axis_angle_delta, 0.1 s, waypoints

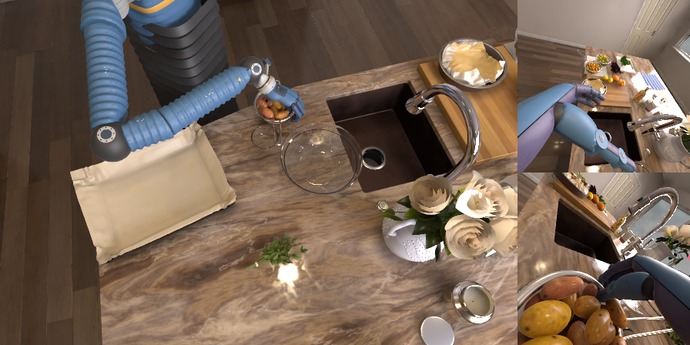R 685 -172 974, 20 2 -98, 97 13 20, 18, tips 13 25 144, 23 58 142, 6 57 142, -10 57 137. L 817 65 1467, 56 -58 -59, -50 -80 32, 116, tips 15 27 139, 23 -111 142, 6 -111 142, -11 -112 137. Camera 997 -831 2027, -25 34 -91, 85 52 -4

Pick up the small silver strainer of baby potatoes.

right position: -0.2 0.1 -0.3; rotation: -0.14 0.81 0.57 1.9; gripper: 0.7; thumb: 0.1 0.6 0.0; index: 0.0 -0.5 0.0; middle: 0.0 -0.7 0.0; ring: 0.0 -0.7 0.0
left position: 0.0 0.0 0.0; rotation: 0.57 0.73 0.37 0.2
